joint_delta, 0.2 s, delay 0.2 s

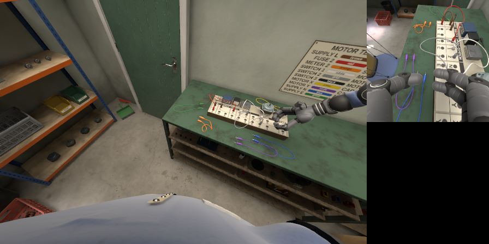R joints 93 78 -103 106 -55 26 136, 680 -439 169, 11 60 -79, 98 -21 -2, 21, tips 0 -22 158, 15 21 160, -15 21 160. Torso joints 782. Base. Camera 128 4 751, 61 13 -79, 19 -98 -1

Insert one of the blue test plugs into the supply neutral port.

R598362436501276404175500t500500500i500500500m500500500 T498 B500500500
